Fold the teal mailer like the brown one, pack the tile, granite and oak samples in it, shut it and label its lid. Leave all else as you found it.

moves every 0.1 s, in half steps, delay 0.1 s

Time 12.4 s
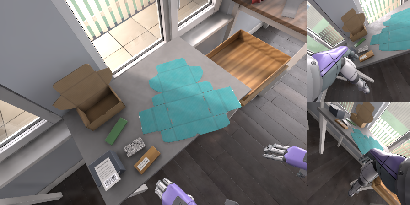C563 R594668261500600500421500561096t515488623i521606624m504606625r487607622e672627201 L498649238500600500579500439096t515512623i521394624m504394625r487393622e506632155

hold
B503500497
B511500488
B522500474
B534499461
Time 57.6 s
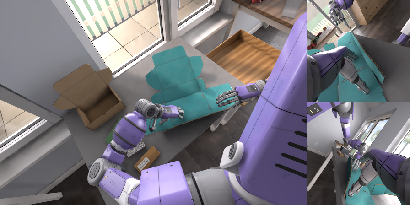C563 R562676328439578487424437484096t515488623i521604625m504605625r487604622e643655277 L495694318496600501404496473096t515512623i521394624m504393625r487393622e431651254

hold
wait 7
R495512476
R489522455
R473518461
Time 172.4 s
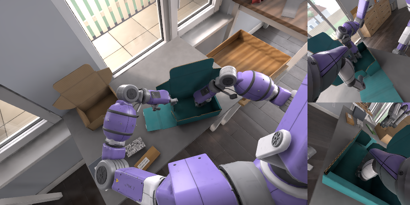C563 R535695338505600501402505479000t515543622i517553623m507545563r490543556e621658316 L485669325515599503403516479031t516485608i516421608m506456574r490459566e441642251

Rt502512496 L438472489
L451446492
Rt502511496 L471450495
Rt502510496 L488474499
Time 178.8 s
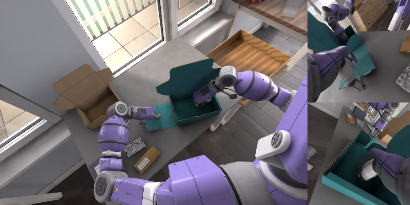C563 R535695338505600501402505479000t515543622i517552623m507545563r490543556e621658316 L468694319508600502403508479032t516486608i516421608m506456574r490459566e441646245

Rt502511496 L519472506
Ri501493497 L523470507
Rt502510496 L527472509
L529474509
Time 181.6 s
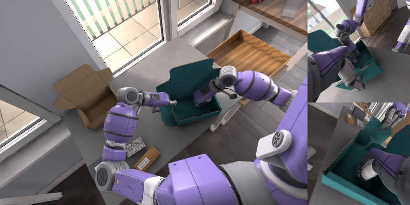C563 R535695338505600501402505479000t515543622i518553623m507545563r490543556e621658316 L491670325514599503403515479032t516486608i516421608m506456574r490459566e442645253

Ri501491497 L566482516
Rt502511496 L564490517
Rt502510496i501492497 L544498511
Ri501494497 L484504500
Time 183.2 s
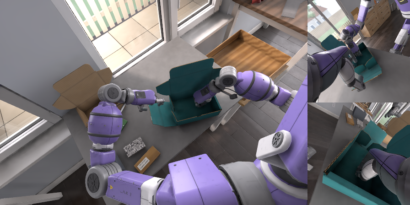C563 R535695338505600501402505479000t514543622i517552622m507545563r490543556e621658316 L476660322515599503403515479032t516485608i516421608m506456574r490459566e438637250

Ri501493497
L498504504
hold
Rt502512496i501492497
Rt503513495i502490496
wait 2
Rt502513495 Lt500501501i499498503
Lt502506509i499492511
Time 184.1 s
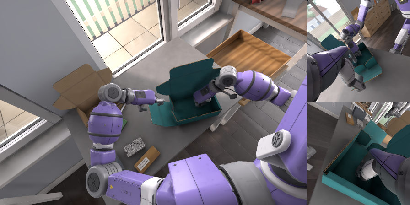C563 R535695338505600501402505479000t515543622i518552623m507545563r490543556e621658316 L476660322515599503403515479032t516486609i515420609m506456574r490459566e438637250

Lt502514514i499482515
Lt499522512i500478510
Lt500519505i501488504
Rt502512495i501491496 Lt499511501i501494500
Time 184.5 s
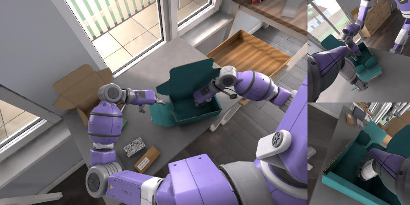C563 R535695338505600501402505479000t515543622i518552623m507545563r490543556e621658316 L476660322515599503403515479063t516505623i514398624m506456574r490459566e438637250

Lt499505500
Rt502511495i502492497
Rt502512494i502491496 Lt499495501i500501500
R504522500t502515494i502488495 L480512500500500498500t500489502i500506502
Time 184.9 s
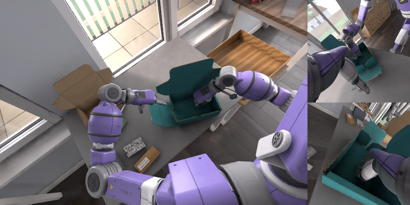C563 R535695338505600501402505479000t516542622i519552622m507545563r490543556e621658316 L476660322515599503403515479070t515511623i515395624m506456574r490459566e438638250

R504520498t502518493i501486494 L455526497501500494500t500485501i500511501
Rt502520491i501484492 L437534493501500492500t500487500i500515501
Rt502519492i501485493 L433536494501500492500t500490500i500511500
Rt502517493i501486494 L435538496501500492500t500489500i500510500
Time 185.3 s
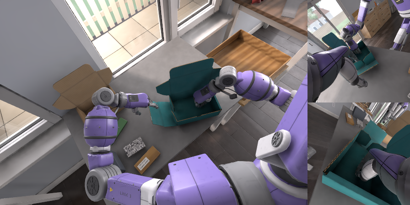C563 R535695338505600501402505479000t515543622i518552622m507545563r490543556e621658316 L466665321519598504404519479047t515495624i515410626m506456574r490459566e438638248

Rt503516494i502488495 L441538497501500492500t500487500i500511500
Rt503514495i502490496 L451542498501500494500t500495500i500511500
Rt503513495i502491496 L468546498502500496500t500497500i500504500
R504520500t502511496i500493497 L490554501t500498500i500505500e506512499
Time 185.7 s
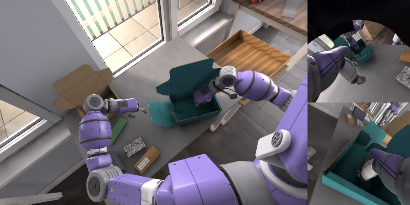C563 R535695338505600501402505479000t515543622i518552623m507545563r490543556e621658316 L456673320525597505405525479030t515484625i515422626m506456574r490459566e438639247

Rt502510496i500494497 L513560507e510518501
Rt502509497i500494498 L531538510502500496500t499500500i500502500e510518501
Rt502510496i501493497 L544506511501500490500t500492499i501508499m500500499r500500499
Rt502512495i501491496 L552478514503500488500t500498500i500501500m499500500r500501500
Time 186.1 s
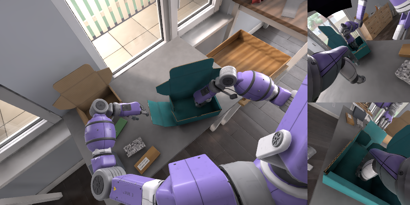C563 R535695338505600501402505479000t514543622i517552623m507545563r490543556e621658316 L461681321529596506407529479024t515481624i515427625m506457574r490459566e441643247

L558464515503500490500i500499500
Rt503513495i502489496 L564460517501500492500i499496500m500500501
Rt503515494i502488495 L575458517501500494500
L579464519
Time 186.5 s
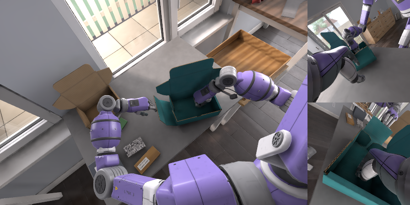C563 R535695338505600501402505479000t515543622i517552623m507545563r490543556e621658316 L474673325534594507408535480024t515480625i515426625m506457574r490460566e442645248

L581472519500500500500r500499500
Rt503514495i502490496 L577486519498500502500
Rt503513495 L575496517498500504500
Ri502491496 L568506516
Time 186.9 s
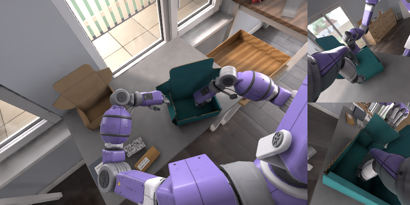C563 R535695338505600501402505479000t514543622i517552623m507545563r490543556e621658316 L488669328533594507408534480024t515481625i515427625m506457574r490460566e443647252

Rt502512495 L560516515498500504500e512512519
Rt502511496i501492497 L544524511499500506500
Rt502512495i501491496 L529528509499500508500i500497501
Ri501490496 L521534506499500510500i500496501
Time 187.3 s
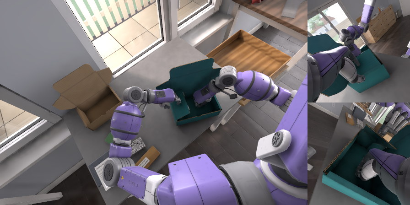C563 R535695338505600501402505479000t515543622i518552623m507545563r490543556e621658316 L499672330529596506407529480023t515481625i515429625m506457574r490459566e446649256

L513536505497500512500i500496501
Rt502513495 L508532503494500521500
L506522503494500531500i500497500
L506518503492500537500
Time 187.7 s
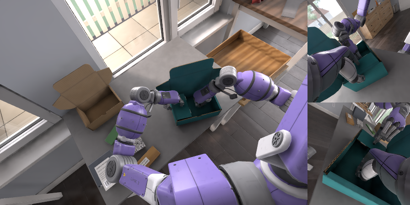C563 R535695338505600501402505479000t515543622i517552623m507545563r490543556e621658316 L501679330514599503403514479025t515481625i515425626m506457575r490459566e448650260

L506516503492500537500i500499500
L506518503492500537500i499500500
L504518504491500539500i499501500
L504518504491500539500
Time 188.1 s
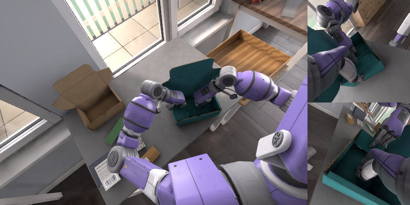C563 R535695338505600501402505479000t515543622i517552623m507545563r490543556e621658316 L502682330491600498403490479025t515481625i515424626m506457575r490459566e449648266

L504516504493500539500i500502500
L504518504492500537500
L502518502492500537500
L500518502491500539500
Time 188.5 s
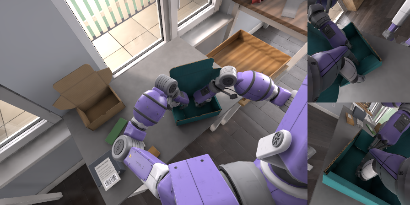C563 R535695338505600501402505479000t515543622i517552623m507545563r490543556e621658316 L502685330464593492409463480025t515481625i515425625m506457574r490459566e453647275

Rt502512495 L500516502493500539500
L500512502495500527500
L500508502497500512500t500498500i501501500
Rt502513495 Lt500496500
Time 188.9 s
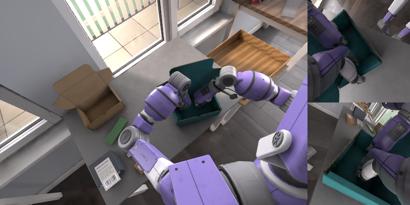C563 R535695338505600501402505479000t515543622i517552623m507545563r490543556e621658316 L501687330444582488420443482027t515483625i515426625m506457574r490459566e459647282

hold
Lt500496499i500502500
Lt501485498i501513498m500500498r500500499
L500502502500502496500t502472493i503526493m500500497r500500497
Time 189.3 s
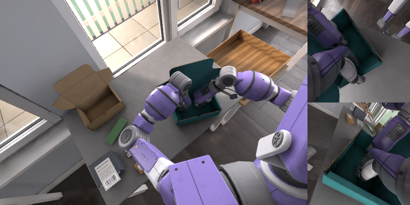C563 R535695338505600501402505479000t515543622i517552623m507545563r490543556e621658316 L501687330444582488420442482026t515483624i515427625m506457574r490459566e459647283

L500500502501502492500t504460486i506537485m500500497
L498498502503500488500t503461486m500500497r500500497
L496498502502500484500i506529487m500500497r500500497
L500498500502500482500i504521490m500500497
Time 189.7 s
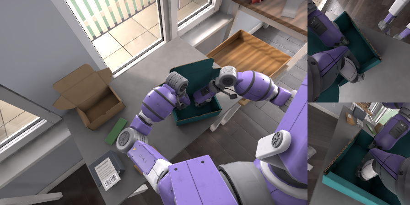C563 R535695338505600501402505479000t515543622i517552622m507545563r490543556e621658316 L500686330451586489416450481003t517471622i517448620m506457569r490459562e457646280

Rt502513495 L500496500504502479500i502511495m500500497r500500497
L500494500505502475500m500500497
Rt502512495 L498492500504500469500t503466485i503516493m500500497r500499497
L496492500506500467500t504465484i504521490m500500497
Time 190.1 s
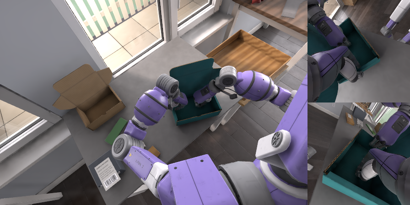C563 R535695338505600501402505479000t515543622i517552623m507545563r490543556e621658316 L499685330463593492409462480000t516467622i517448621m507457566r490459559e454647276

L496490500508500465500i505523489m500499498r500499498
Rt502513495 L494490501508500463500t504467484i505525487m500499498r500499498
L492490501507500461500i505526485
L490490499509500461500i506527484m500499499r500499499
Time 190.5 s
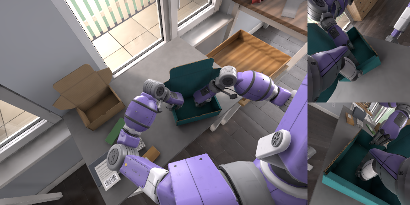C563 R535695338505600501402505479000t515543622i517552622m507545563r490543556e622658316 L498684330490599497403490479000t516463622i517445623m507455563r490458556e448648265

L490496501508500469500
L494506501504500483500t504470485i506528483
L496508502501500494500
hold
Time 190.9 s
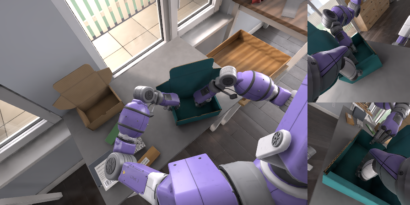C563 R535695338505600501402505479000t515543622i517552623m507545563r490543556e621658316 L498684330505600501402505479000t516462622i516445624m507455563r490457555e447649260

hold
L500512502497500508500t504474488i506526485
L500520502496500515500t503479491i504523489
L500526502496500517500t503482493i504520491
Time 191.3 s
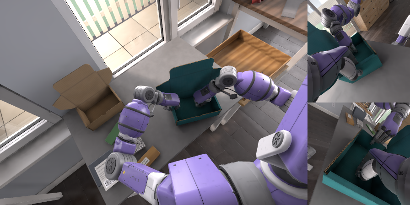C563 R535695338505600501402505479000t514543622i517552623m507545563r490543556e621658316 L498684330502600500402502479000t516462622i516444623m507455563r490457555e447649260

L500534502496500517500t502484494i503518492
L498540500495500513500t502485494i503517492
L498542500495500511500t502485494i503515493
L496540500495500511500t501485495i502513495
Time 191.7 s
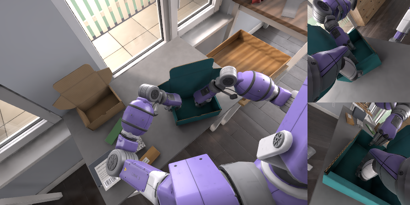C563 R535695338504600501402505479000t514543622i517552623m507545563r490543556e621658315 L498686330493600499403493479000t516464622i517446623m507455562r490457555e448649263

L496542498496500515500t501485495
L496540498494500517500t501485495i501511496
L496536498494500517500
L494534499494500515500i502510496
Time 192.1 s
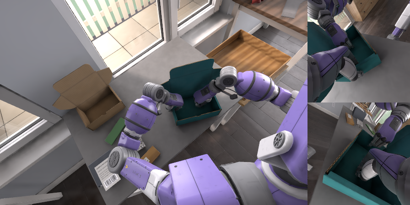C563 R535695338504600501402504479000t514543622i517552623m507545563r490543556e621658315 L499688330484599498404484479000t516466623i517447622m507455559r490457555e449649265

L494532499494500515500
Lt501485495
L492528497495500505500
hold
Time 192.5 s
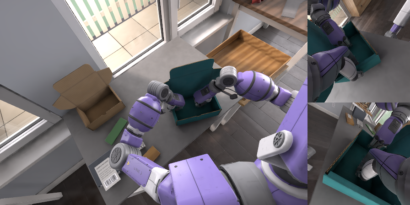C563 R535695338504600501402504479000t514543622i517552623m507545563r490543556e621658316 L499689330477597496405477479001t516467623i517448622m507454560r490457555e451649268

hold
R502502500t502512495i501491496 L492518497
R504482502 L492510499
R507450511500496500500 L494506499
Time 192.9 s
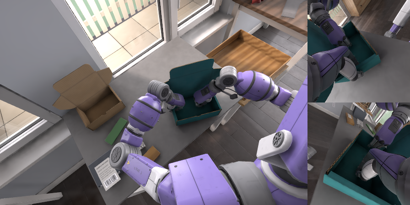C563 R536694338505600501402505479000t514543622i517553623m507545563r490543556e622658316 L499689330476597495405476480001t516467623i517448622m507454561r490457555e451649268

R513422521500492500500 L496504498498498500500
R520418532500482500500 L504504498498492500500
R517448524500482500500 L506504499500492500500
L506504499
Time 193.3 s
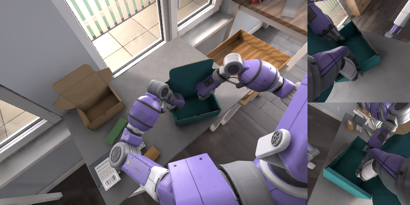C563 R539680343505600501405505470000t514543622i517553623m507545563r490543556e622651321 L499689330476597494406476476001t516467623i518448622m507454562r490457555e451649268

Li501508497
Rt503511496i502491497r500501499
R503494506500496500500t502502499i501500500m500501498r500501498 L504500500500496500500
R514474518500488500500t501496501i499505502m500500499r500500499 L516500498500486500500
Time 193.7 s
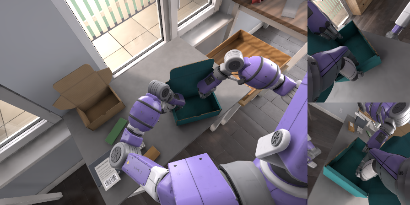C563 R539679343505600501405505469000t514544622i517553623m507545562r490543555e621651322 L499689330477597494406476476001t516467623i517448622m507454562r490457555e451649268

R524456531500478500500m500499502r500499502 L526500499500478500500
R529448539500474500500t501498500i499502500m500499505r500498504 L520500500500484500500
R526454535500476500500t501507497i501493497r500499504 L510500499500490500500
R514474518500486500500t502515494i502486494m500500502r500500501 L512502501500490500500
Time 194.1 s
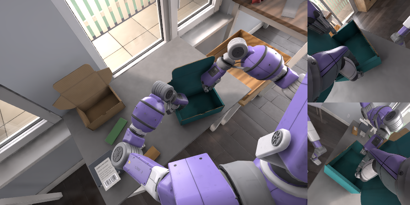C563 R544669350504600502412505453000t515542622i517555624m507544566r490542558e620644326 L503688330477597492410476465001t516467623i517448622m507454562r490457555e452651268

R505492505t502514495i502487495m500500499r500501499 L520502502500484500500
R500500500t501507498i501494498m500500497r500501497 L526500501500480500500
Rt500497501i500502501 L524500501500482498500
Rt500495501i500504501r500500499 L514500500500488498500
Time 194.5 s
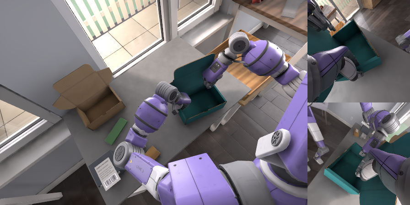C563 R545668351504600502413505451000t515543622i517555624m507545564r490543556e620643327 L508688330479597489414476454001t515467623i517448622m507454562r490457555e454652269

Rm500500502r500499502
Rt501503499i500498499m500500503r500499503
Rt501511496i501490496
Rt502515494i502486494m499500500r500501500
